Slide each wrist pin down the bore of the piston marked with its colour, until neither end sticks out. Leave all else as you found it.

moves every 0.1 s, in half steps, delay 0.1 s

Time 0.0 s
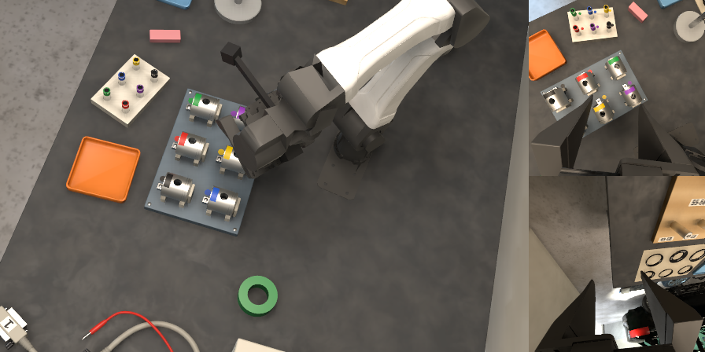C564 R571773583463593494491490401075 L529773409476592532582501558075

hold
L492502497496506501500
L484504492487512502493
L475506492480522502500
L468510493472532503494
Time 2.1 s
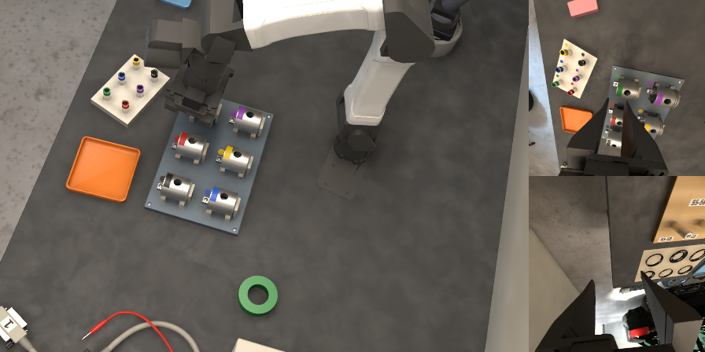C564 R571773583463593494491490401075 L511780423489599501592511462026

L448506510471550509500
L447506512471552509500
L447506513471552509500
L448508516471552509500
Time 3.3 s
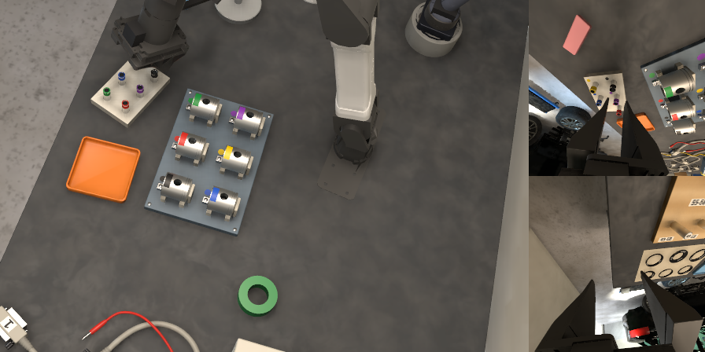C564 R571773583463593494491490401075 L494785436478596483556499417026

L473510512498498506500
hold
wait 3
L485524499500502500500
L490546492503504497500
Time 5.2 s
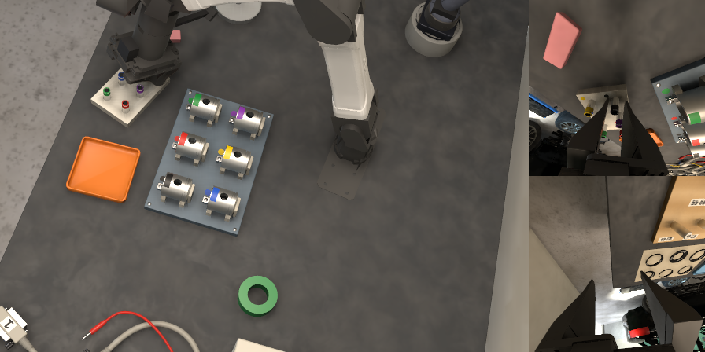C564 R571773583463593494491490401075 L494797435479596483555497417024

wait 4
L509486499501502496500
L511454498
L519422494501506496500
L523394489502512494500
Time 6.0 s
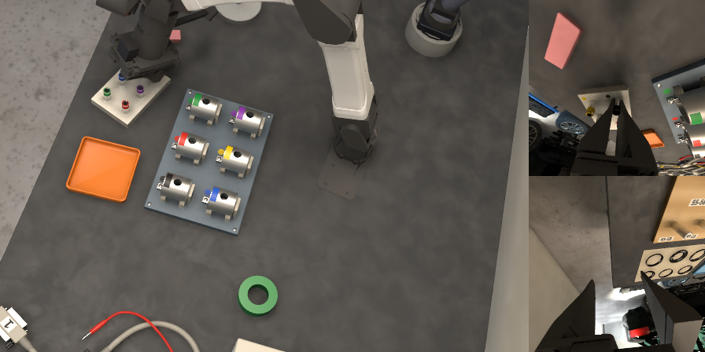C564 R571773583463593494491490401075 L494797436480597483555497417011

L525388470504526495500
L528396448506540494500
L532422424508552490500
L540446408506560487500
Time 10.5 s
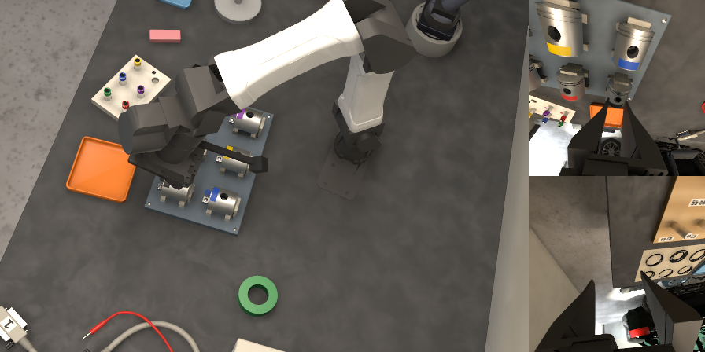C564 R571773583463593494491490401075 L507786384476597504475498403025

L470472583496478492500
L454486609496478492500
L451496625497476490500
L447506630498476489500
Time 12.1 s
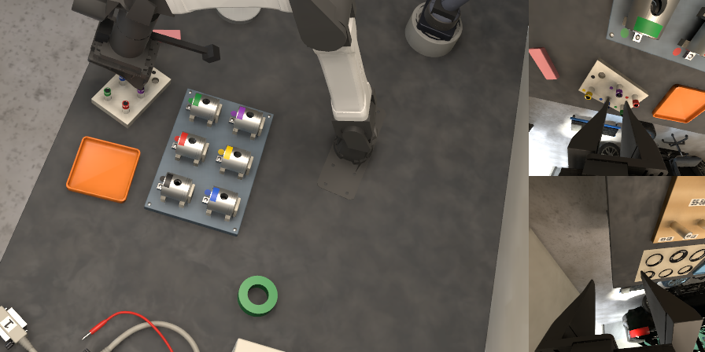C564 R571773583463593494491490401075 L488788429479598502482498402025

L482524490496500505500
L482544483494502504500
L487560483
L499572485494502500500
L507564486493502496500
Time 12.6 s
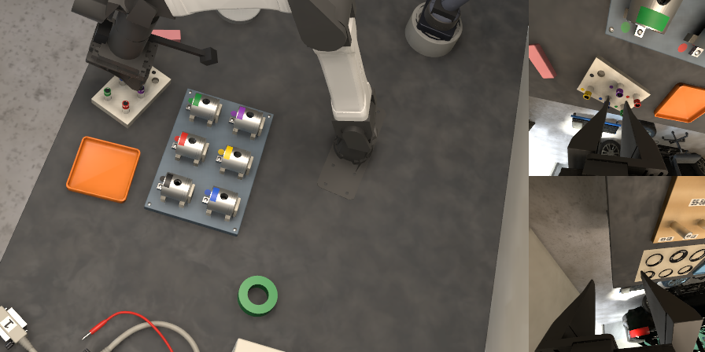C564 R571773583463593494491490401075 L487792428477597502482498402025

L506548487494500494500
L502532488
hold
hold
L499522489496500499475
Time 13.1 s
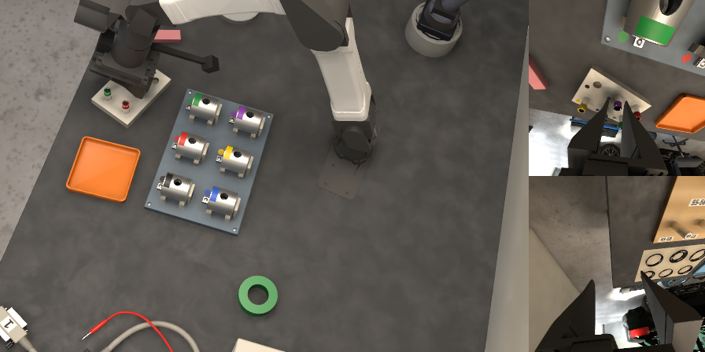C564 R571773583463593494491490401075 L488795428478598501482497402025

hold
hold
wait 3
L507486492
L513452494496500499500
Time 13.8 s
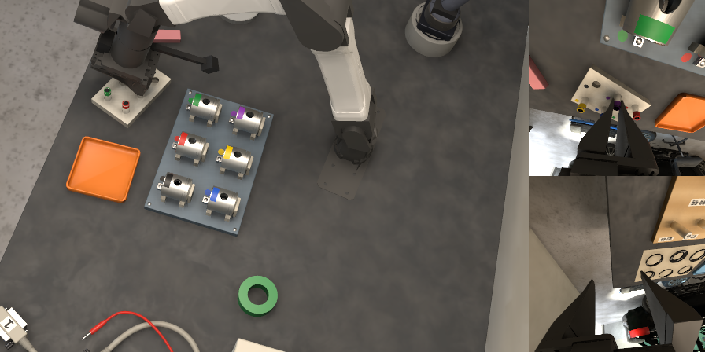C564 R571773583463593494491490401075 L488795427478598501482497402011

L520422496497498497500
L533398496496494494500
L568392485494482492500
L610402470492470487500
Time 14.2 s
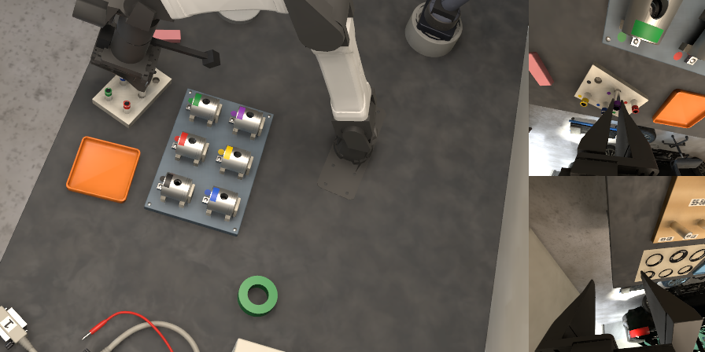C564 R571773583463593494491490401075 L491786427480598500484497401011

L643422460490462486500
L665448455489458483500
L678474451486456478500
L676486448486456478500
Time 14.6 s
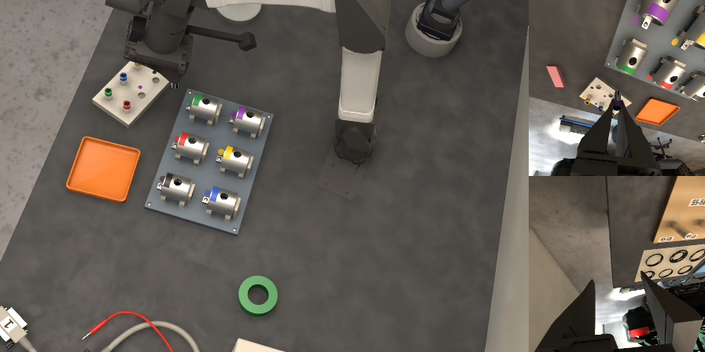C564 R571773583463593494491490401075 L509779423485599496497495400011

L667492452488456481500
L651496455489460483500
L610508464492468493500
L566522474494478500500
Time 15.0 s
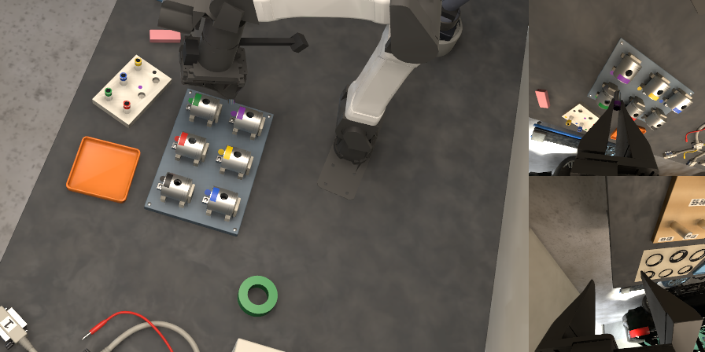C564 R571773583463593494491490401075 L530778417493599490514491401011

L533524484
L514516490
hold
L492500491497496509500
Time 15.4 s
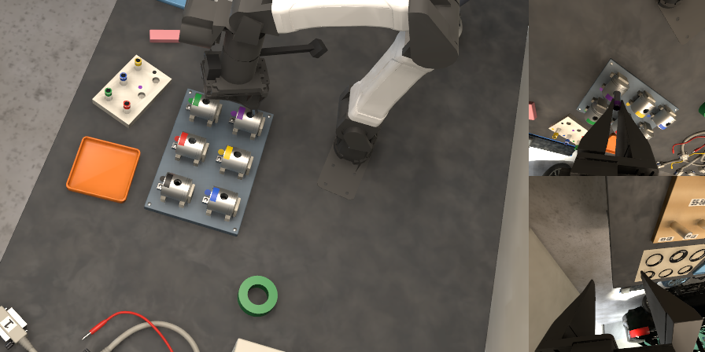C564 R571773583463593494491490401075 L535781416496599489517490402011

L494500492
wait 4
L497504497501500504500
L496508499502504505500
L498510499
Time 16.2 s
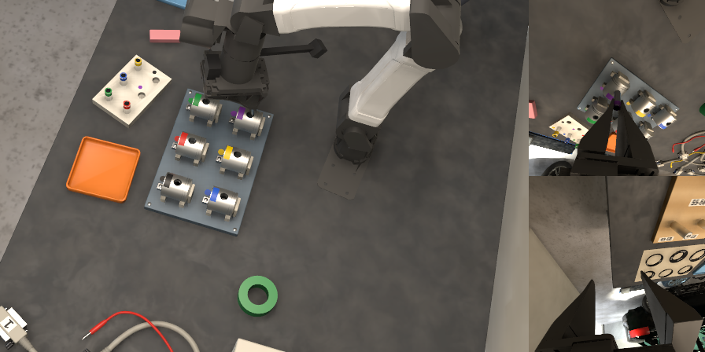C564 R571773583463593494491490401075 L535781416495599489517490402011

L498512499
L496514501504502506500
L493514502503502510500
L490514503505502510500
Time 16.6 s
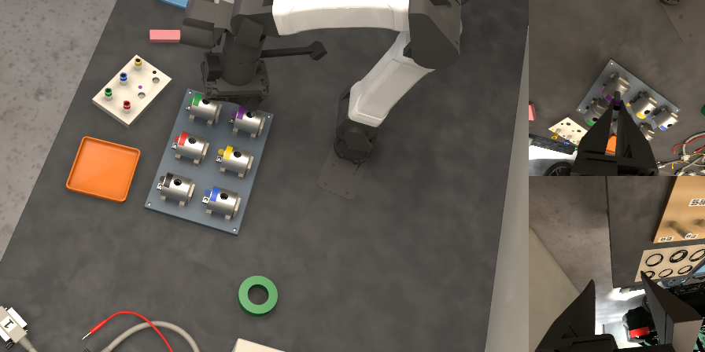C564 R571773583463593494491490401075 L535783416495599490516491402011

L488512504506502513500
L477510507508502520500
L467512510510502527500
L481518506510502531500
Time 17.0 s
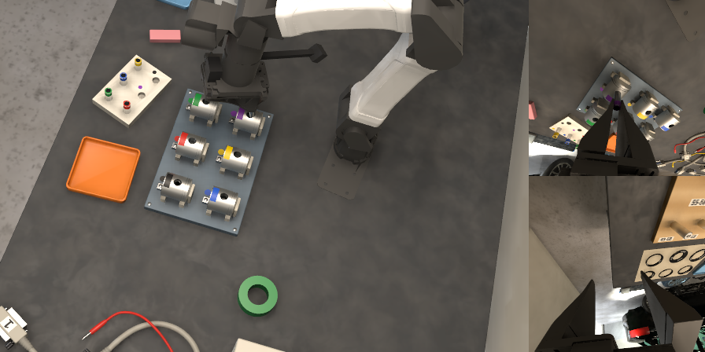C564 R571773583463593494491490401075 L534783416491599491516492402011

L500522506512502532500
L502522505512500527500
L500522506509502518500
hold
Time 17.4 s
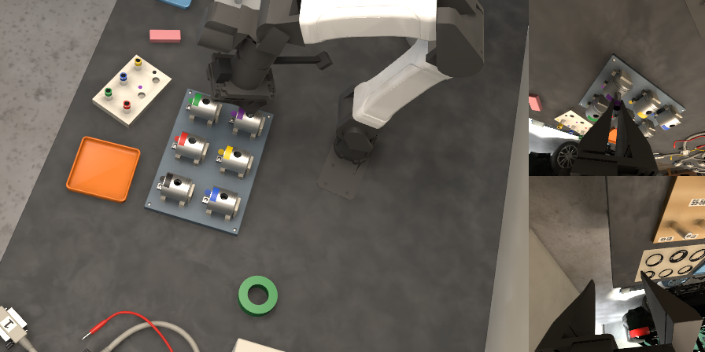C564 R571773583463593494491490401075 L535785416478597493518497402011

hold
L498522506505502498500
L498530506504504493514
hold
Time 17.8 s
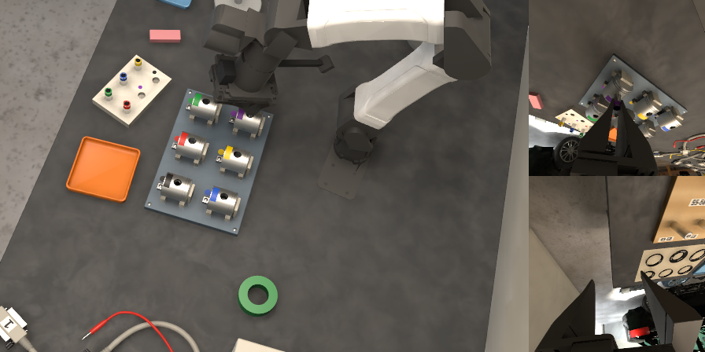C564 R571773583463593494491490401075 L535786416478597494517498402025

L499530504
hold
L497508503
L501490503504502495500
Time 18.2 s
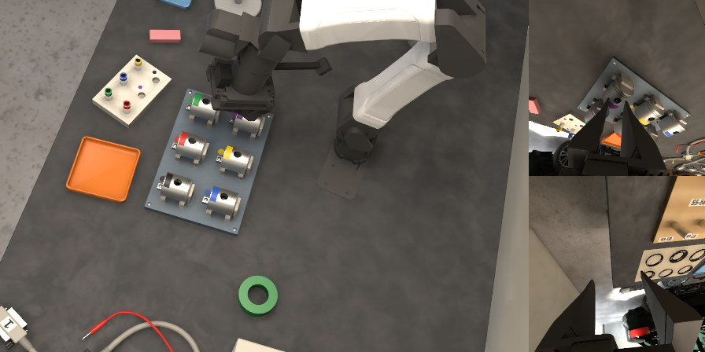C564 R571773583463593494491490401075 L535787416480598494517498401025

L497470503502504494500
L456464506503510499500
L406464510504518508500
L366478513504524512500
L351492514504528512500
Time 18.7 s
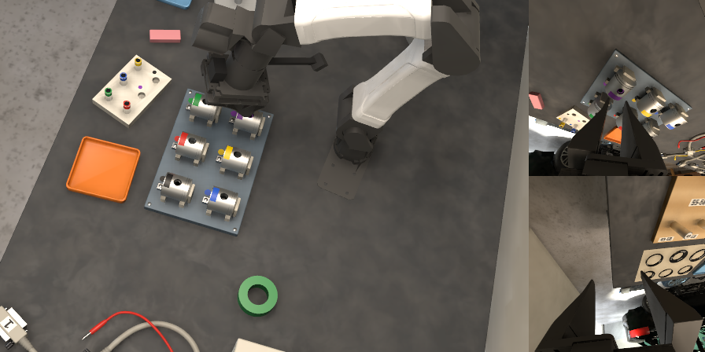C564 R571773583463593493491490401075 L528783417479598495514497401025

L344498512504530512500
L344496510503530510500
L352496506504530506500
L363500504504528501500
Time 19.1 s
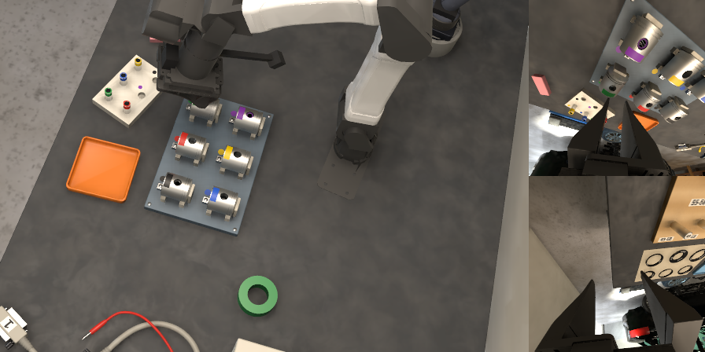C564 R571773583463593494491490401075 L505783419477597498500498400025

L368514503502524505500
L374528503502520507500
L397540505502514505500
L418542506504508506500
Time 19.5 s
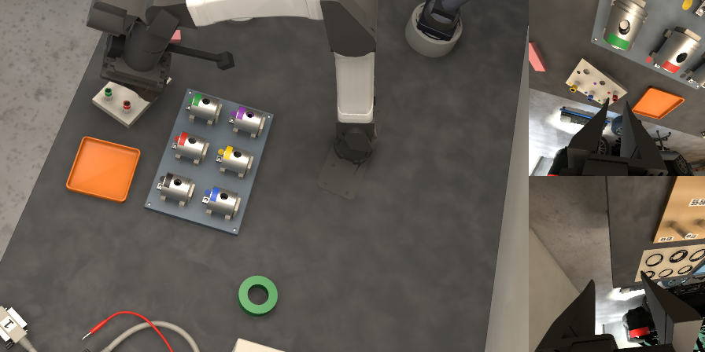C564 R571773583463593493491490401075 L489784419474597500492498400025

L442532503504504506500
L464518500503502503500
L475506500
hold
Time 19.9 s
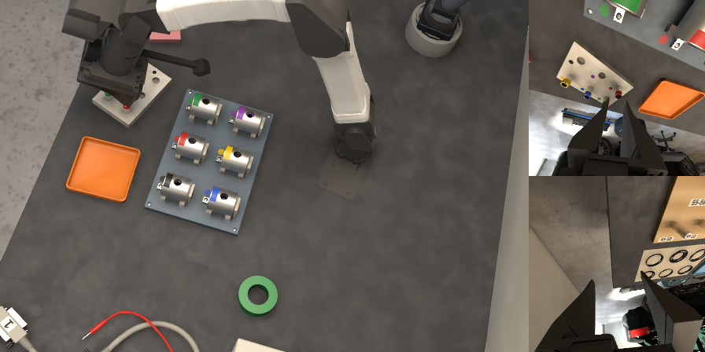C564 R571773583463593494491490401075 L483789420475597500491498400025

hold
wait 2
L489528502
L493550502
L494566500
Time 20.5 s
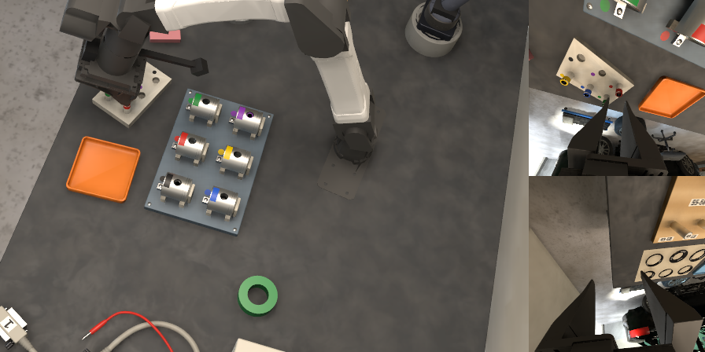C564 R571773583463593493491490401075 L482789420473596500491498400025

L501576498
L505562498504502495500
L503544499504502495500
L501530498
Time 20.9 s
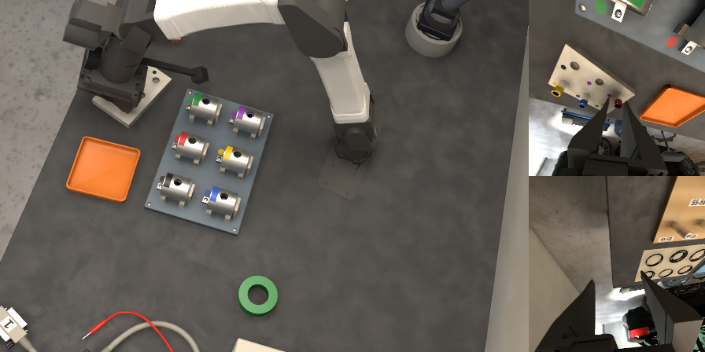C564 R571773583463593494491490401075 L483795420474597500491498400025

hold
L503522499501502496475
hold
hold
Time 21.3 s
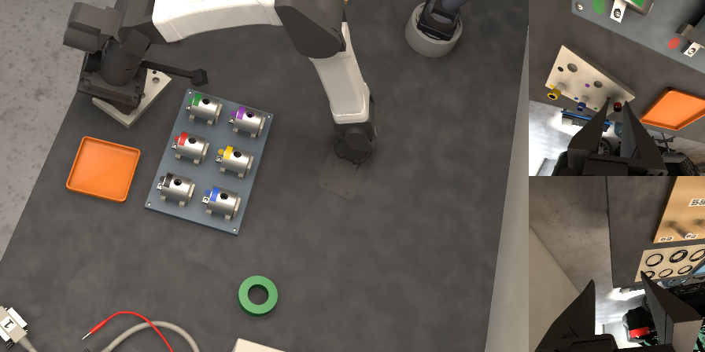C564 R571773583463593493491490401075 L483796419474597500491498400012

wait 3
L506486502503502499500
L509450503
L516420503503502497500
L529396502502506494500
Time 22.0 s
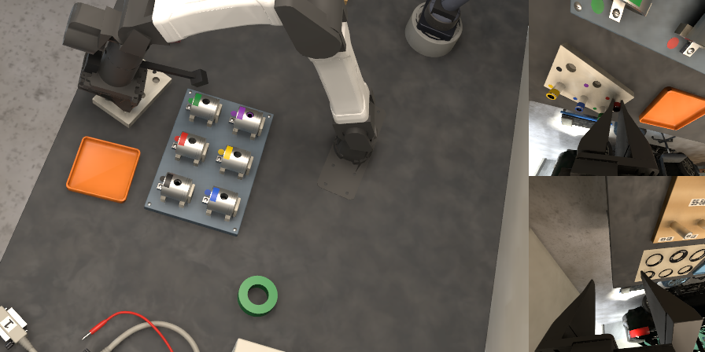C564 R571773583463593494491490401075 L483794419475597500491498400011

L564390486503512486500
L605396466501520479500
L633416444500528475500
L643436429500530475500
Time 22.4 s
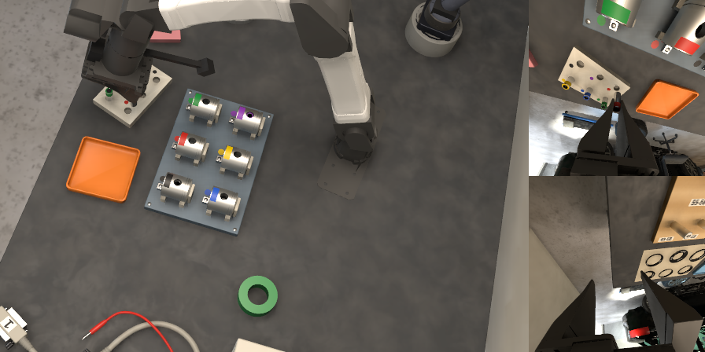C564 R571773583463593494491490401075 L489783417479598500487498401011

L645464423500530475500
L633486432500530475500
L594508448501524485500
L553520468501516496500
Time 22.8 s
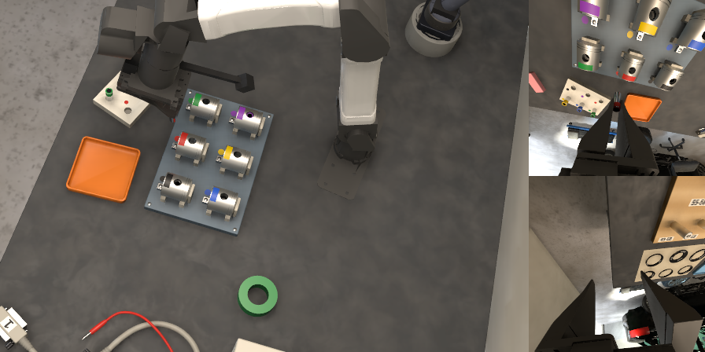C564 R571773583463593494491490401075 L506778405489599500478497403011

L525518483503510503500
L506512496504504506500
hold
hold
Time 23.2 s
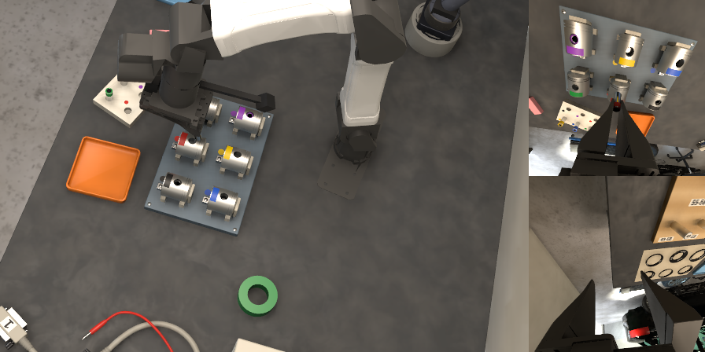C564 R571773583463593493491490401075 L512781402493600500474498404011

hold
L496494501
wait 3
L496510499501500503500
L495522496503500499500
L497526497
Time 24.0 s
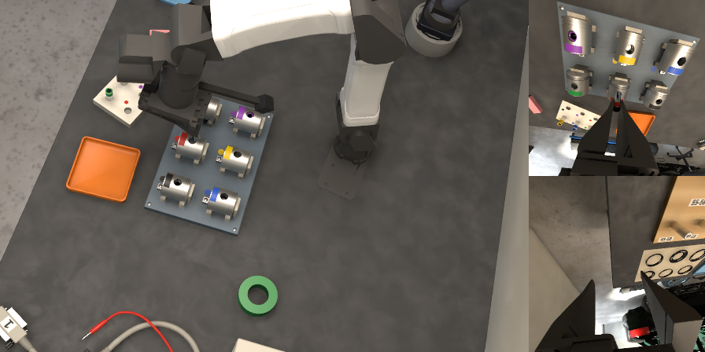C564 R571773583463593493491490401075 L512782402492600500474498403011

L496528499
L498530499
L496530501504502501500
L493520502504502508500
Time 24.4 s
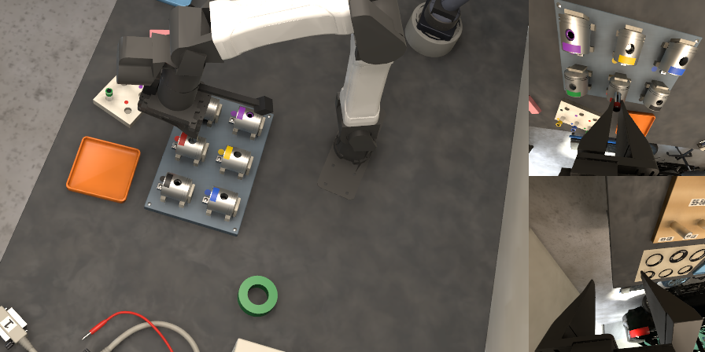C564 R571773583463593493491490401075 L512783402492600500474498403011

L488508504506502515500
L470504507506502525500
L459504507509504535500
L473510505510504537500
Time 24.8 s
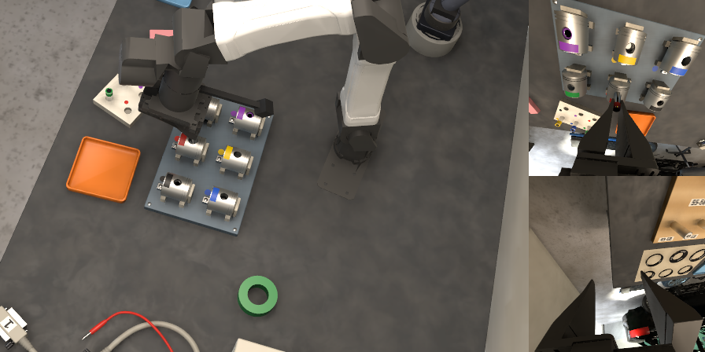C564 R571773583463593493491490401075 L511784402487599500474497404011

L496514505512502534500
L499514504
L498512506
hold
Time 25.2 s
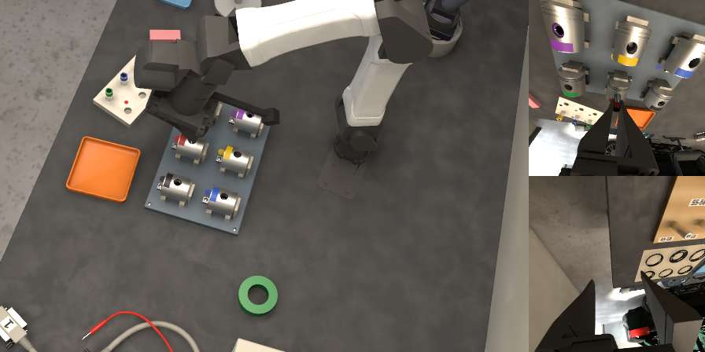C564 R571773583463593494491490401075 L511786402475597503475497403011

hold
L499514504506504502500
L501526503507504498514
L501528503
hold
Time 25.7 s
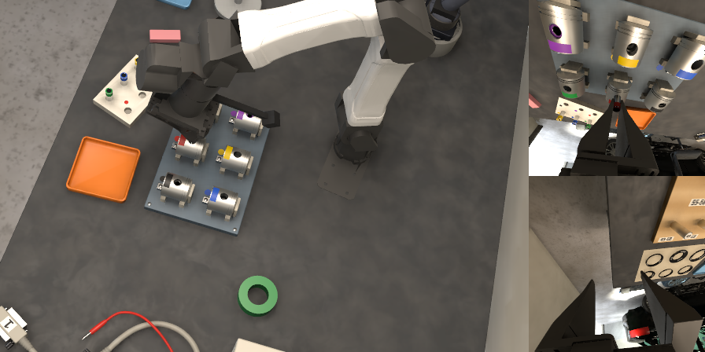C564 R571773583463593493491490401075 L511786402475597504474498403025

hold
L497514503503502497500
L502492507500498494500
L501470515498496489500
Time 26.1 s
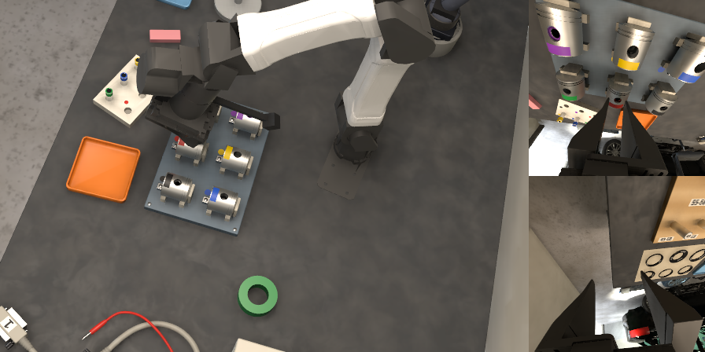C564 R571773583463593493491490401075 L511787402476597505474498403025

L479462542495492490500
L452462572494492494500
L435478603
L433496616496494494500
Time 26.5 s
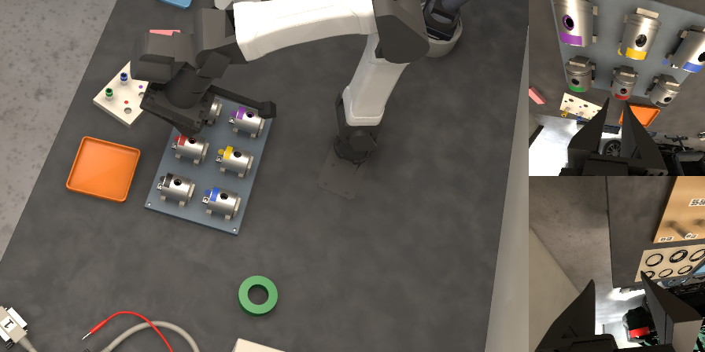C564 R571773583463593493491490401075 L505781411476597504473497404025

L434506619496494492500
L433510616496494492500
L421518614496494499500
L412530609499496504500
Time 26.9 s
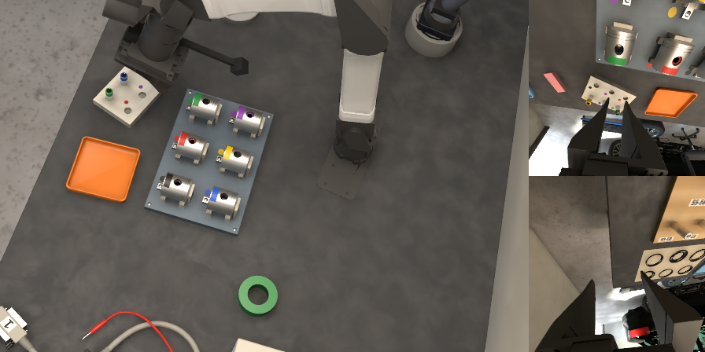C564 R571773583463593493491490401075 L495782428477597505470498404025

L423542588498496506500
L438546563498496506500
L456536536496496505500
L469522517496498505500
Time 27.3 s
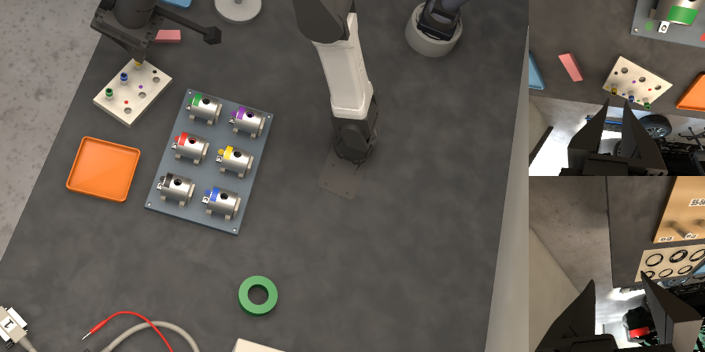C564 R571773583463593494491490401075 L486788442477597506469498405025

hold
hold
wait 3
L484528497498496506500
L487552489499494504500
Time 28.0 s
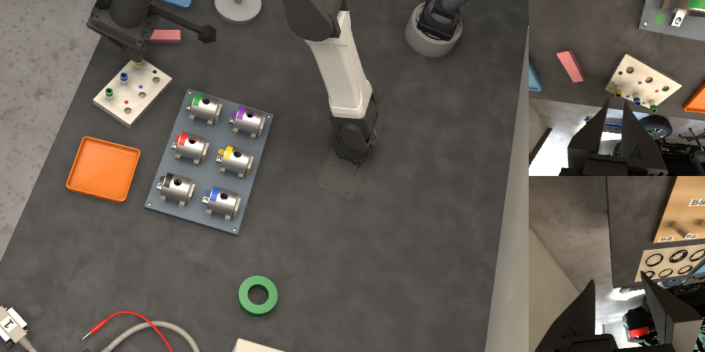C564 R571773583463593493491490401075 L486789442477597505469498405025

L490570486497494503500
L500578483
L501564485495496496500
L498546489495496496500
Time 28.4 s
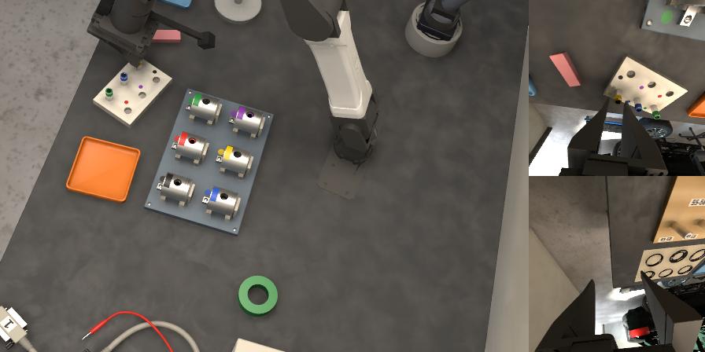C564 R571773583463593493491490401075 L486796441477597505470498405025

L497530490
hold
hold
L498520489496496499475
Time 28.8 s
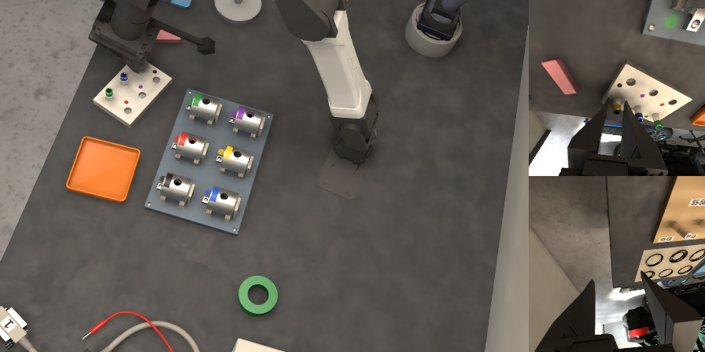C564 R571773583463593493491490401075 L486797441477597505470498405025

hold
hold
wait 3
L499484489
L501448490497496501500
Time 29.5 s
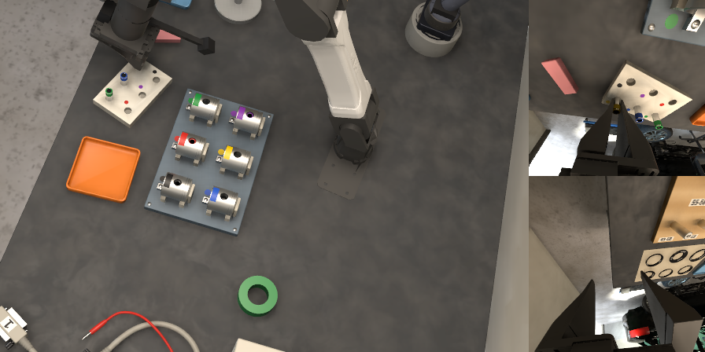C564 R571773583463593493491490401075 L486797441477597505470498405011

L506422489496496499500
L516402484497498497500
L544402471498500493500
L576410450500504487500
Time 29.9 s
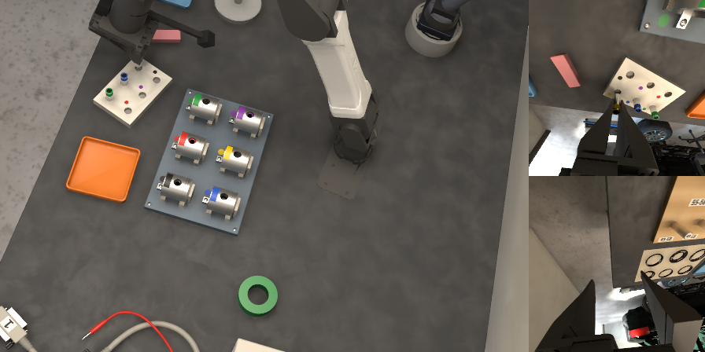C564 R571773583463593493491490401075 L486790441478598504470498405011

L599422428501506485500
L608436412501506485500
L622460404500506483500
L624480405500506483500
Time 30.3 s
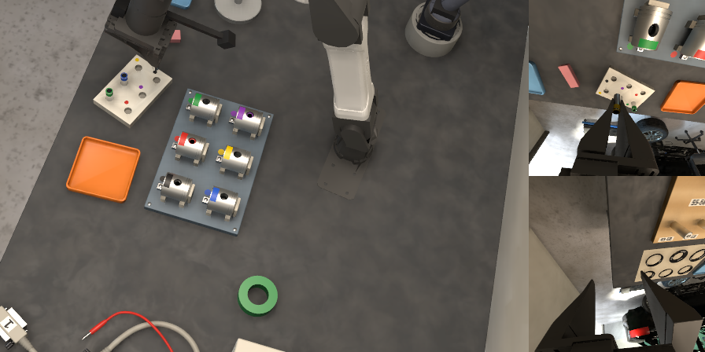C564 R571773583463593493491490401075 L498780430482598503471498404011

L625490406500506483500
L624492403500506483500
L622492402501508485500
L623496401501508485500
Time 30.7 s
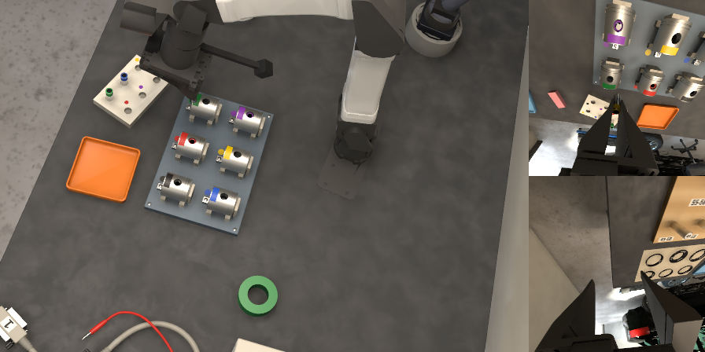C564 R571773583463593493491490401075 L516779412490599501472498404011

L623500401496508486500
L613504405494508487500
L576512427493506496500
L539520448493504502500
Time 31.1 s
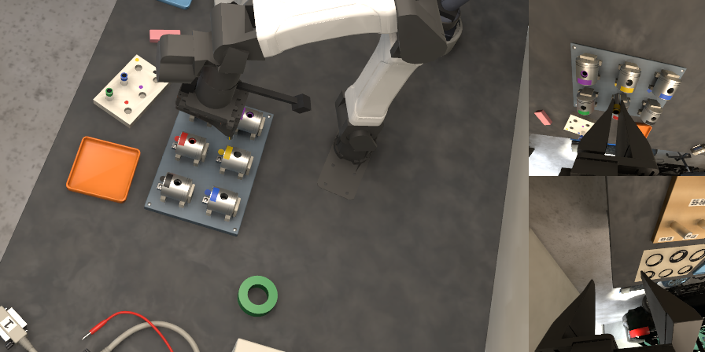C564 R571773583463593494491490401075 L529780400494600499474497404011

L515520469494502504500
L504514482496500505500
L496506488496500507500
L496500488
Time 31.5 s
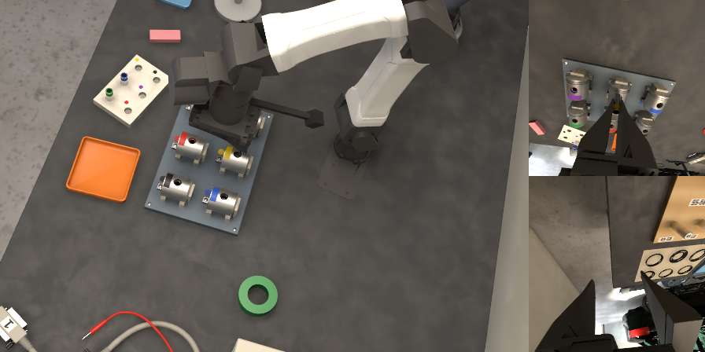C564 R571773583463593493491490401075 L532783397495600499474498403011

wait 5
L499512496500502500500
L500524500503502497500
L499530504505502498500
L496532507506502502500
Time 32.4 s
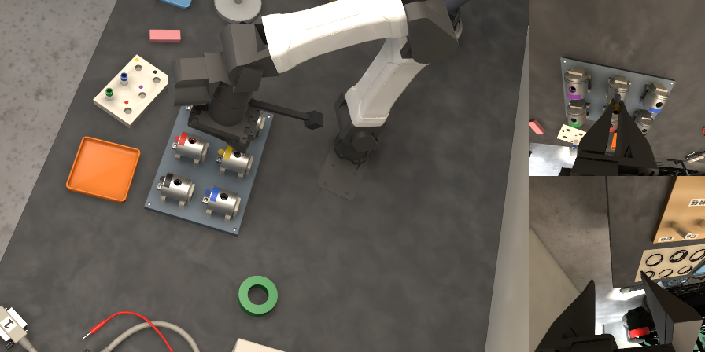C564 R571773583463593493491490401075 L532783397495600499474498403011

L492524506506500508500
L485512506505500516500
L474510508507504523500
L467510510509506529500
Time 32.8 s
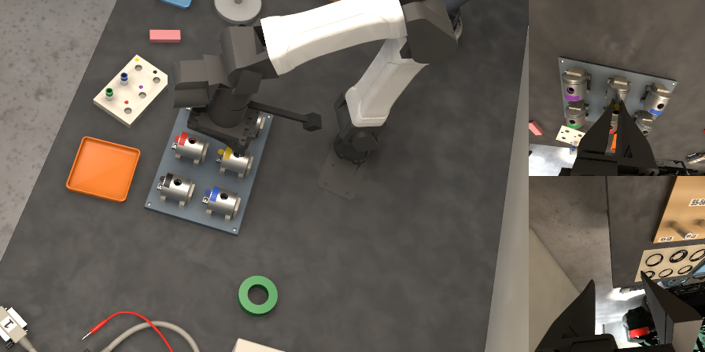C564 R571773583463593493491490401075 L531784397493600499474497403011

L478514507510504531500
L495516502512502532500
L501512503511502529500
hold
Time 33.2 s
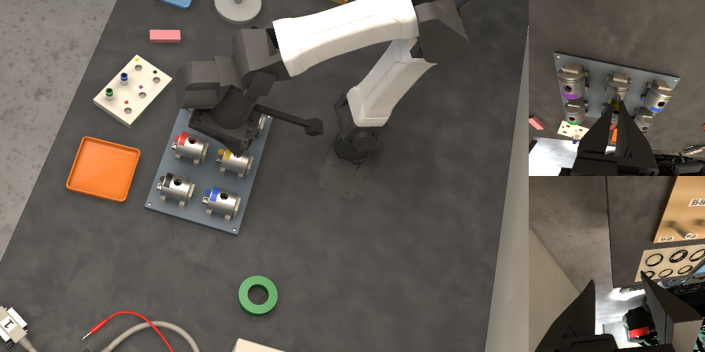C564 R571773583463593494491490401075 L530785397481598501475496403011

L499508504505504510500
hold
L499504504502502505514
hold
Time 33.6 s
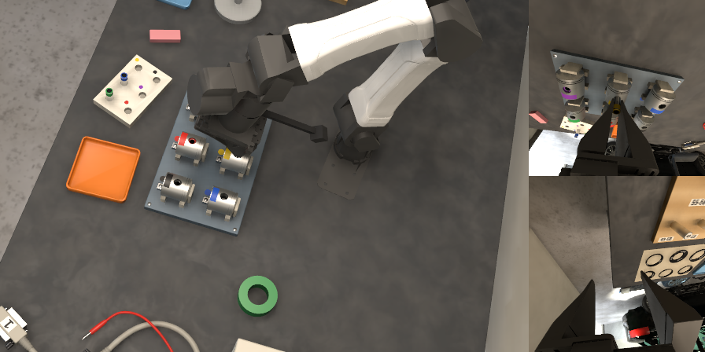C564 R571773583463593493491490401075 L530786397477597503475497403011

hold
hold
L496498505502502505500
L493484508501498498500
L484468516498492495500
